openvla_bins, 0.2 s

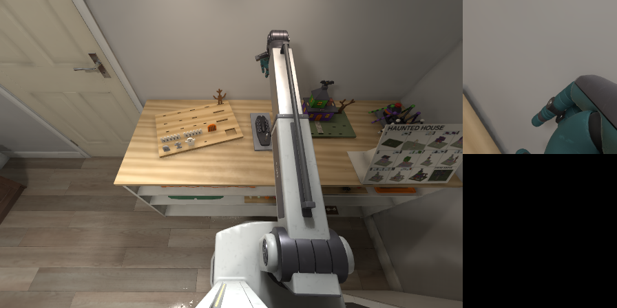R 187 -439 941, 21 54 82, -26 -77 58, 10, tips 21 27 122, 21 74 124, 5 29 74, -8 26 70, -18 29 63. Base. Head 0 57. Camera 799, 0 -54 -84

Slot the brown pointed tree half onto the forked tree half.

89 127 132 128 122 131 26 128 128 128 128 128 128 128 128 128 128 128 128 128 128 128 128 128 128 128 128
